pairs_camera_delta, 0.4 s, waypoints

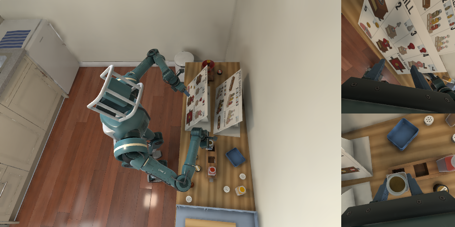R 264 208 1306, 51 46 73, -9 87 -48, 45. L 95 -145 1317, 52 41 75, 53 53 -66, 70. Base. Camera 2192, -10 -48 -87

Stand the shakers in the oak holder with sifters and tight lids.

R: position x=+19 y=+9 z=+15 rotation rx=-0.1 ry=+0.2 rz=-0.6 grip=-10 | L: position x=+0 y=+0 z=+0 | base forward=+0 left=+0 turn_left=+0.0
